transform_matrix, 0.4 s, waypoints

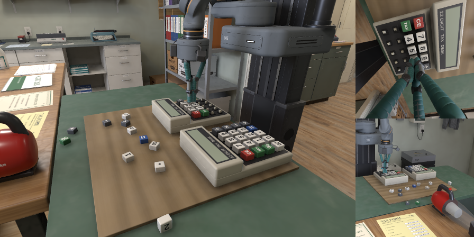R 328 37 64, 1 0 -100, 86 50 1, 2. Camera 663 676 328, -37 -83 -43, -91 41 0
matrix: -0.503 0.864 0.008 0.328 0.864 0.503 0.002 0.037 -0.002 0.008 -1.000 0.064; gripper: 0.002

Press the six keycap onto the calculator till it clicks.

matrix: -0.506 0.862 0.006 0.328 0.862 0.506 0.004 0.040 0.000 0.007 -1.000 0.064; gripper: 0.000
